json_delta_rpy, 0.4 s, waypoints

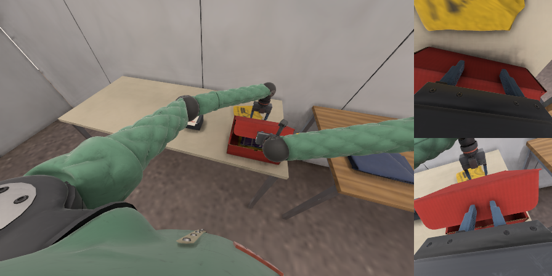R 654 -121 219, 84 1 -54, 1 -100 0, 32. L 922 -99 82, -10 0 -99, 3 -100 0, 80. Base. Head 17 49. Camera 141 20 716, 62 20 -76, 29 -96 -1

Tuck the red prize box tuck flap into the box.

{"right": {"position": {"x": 4.4, "y": -0.7, "z": -16.0}, "rotation": {"roll": 0.1, "pitch": 0.4, "yaw": -0.2}}, "left": {"position": {"x": -1.3, "y": -0.5, "z": -0.8}, "rotation": {"roll": 0.0, "pitch": 0.2, "yaw": 0.0}}, "base": {"forward": 0.1, "left": 0.0, "turn_left": 0.0}, "head": {"pan": -0.1, "tilt": 0.0}}
